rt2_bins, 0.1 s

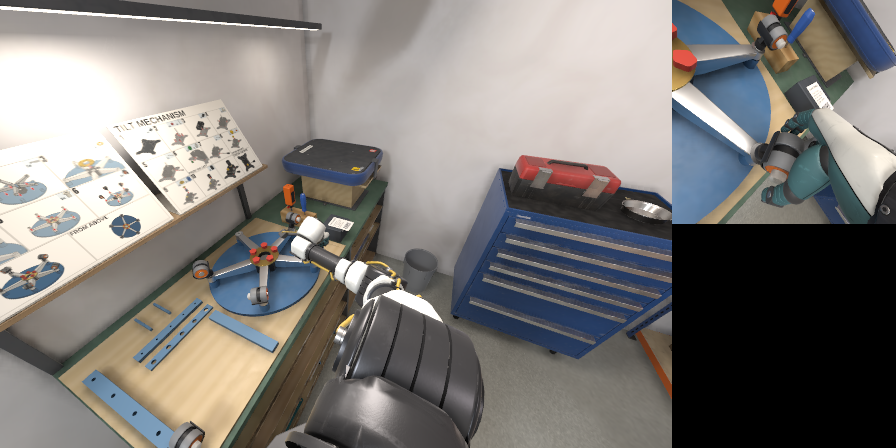R 382 -670 137, -7 2 -100, 40 -92 -5, 81, tips 14 -1 124, 23 94 125, 6 95 125, -10 41 62, -22 40 56. Base. Head -65 38. Camera 28 -85 813, 33 -72 -61, -91 -42 0

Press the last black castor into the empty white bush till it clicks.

0 128 128 129 128 128 128 52 128 130 128 128 126 128 128 126 128 128 127 129 128 128 128 128 128 128 128 128
